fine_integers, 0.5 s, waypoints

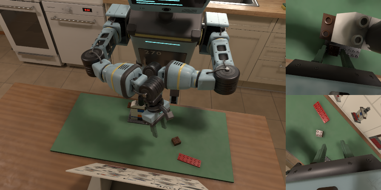R 588 45 129, 14 22 -97, 85 -53 0, 46. L 407 -22 36, 26 0 -97, 1 -100 0, 47. Base. Camera 1080 52 843, -68 -11 -72, -17 99 1
58833,4455,12944,-26229,-14495,-3447,4644,40654,-2245,3635,31152,204,4051,4653,0,0,0

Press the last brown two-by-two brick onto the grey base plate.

58825,4455,12936,-26228,-14495,-3447,4644,39987,-98,6898,31131,13,4089,4653,-6,-10,1
